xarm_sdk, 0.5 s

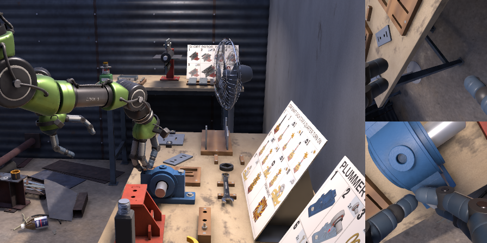R 468 65 907, 0 0 -100, -74 -67 0, 8, tips 0 -18 145, 12 -2 139, -12 17 147. L 283 246 937, 70 14 -70, -68 -19 -71, 80, tips 0 50 145, 12 -48 146, -12 -48 146. Base. Camera 287 -1049 1350, 24 93 -27, 97 -25 0
right.set_servo_cartesian([467.7, 65.4, 906.9, -180.0, 0.3, -47.6])
right.set_gripper_position(53)
right.move_thumb(0.0, -17.6, 145.4)
right.move_index(11.5, -1.7, 139.2)
right.move_middle(-11.5, 16.6, 146.7)
left.set_servo_cartesian([283.2, 245.7, 937.3, -134.9, -2.4, -76.4])
left.set_gripper_position(541)
left.move_thumb(0.0, 49.7, 145.0)
left.move_index(11.5, -47.5, 146.5)
left.move_middle(-11.5, -47.8, 146.4)
base.move(0.0, 0.0, 0.0)

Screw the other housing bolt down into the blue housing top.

right.set_servo_cartesian([464.2, 60.3, 922.1, -180.4, 0.0, -47.5])
right.set_gripper_position(230)
right.move_thumb(0.0, -17.4, 145.4)
right.move_index(11.5, 51.0, 149.0)
right.move_middle(-11.5, 18.3, 147.2)
left.set_servo_cartesian([282.6, 244.8, 937.7, -134.8, -2.3, -76.4])
left.move_thumb(0.0, 49.5, 145.0)
left.move_index(11.5, -47.8, 146.5)
left.move_middle(-11.5, -48.0, 146.4)
base.move(0.1, 0.1, 0.0)
